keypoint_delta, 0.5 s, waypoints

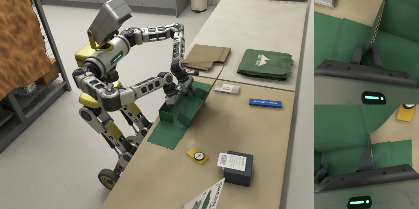R 34 990 1114, 36 92 -15, -42 1 -91, 0. L 108 1071 1334, 39 90 -18, -42 0 -91, 26. Base. Camera 1889, -6 64 77, 100 10 0

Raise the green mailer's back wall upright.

R487510507475509506473509507 L500510503503500504499500496 B500500500
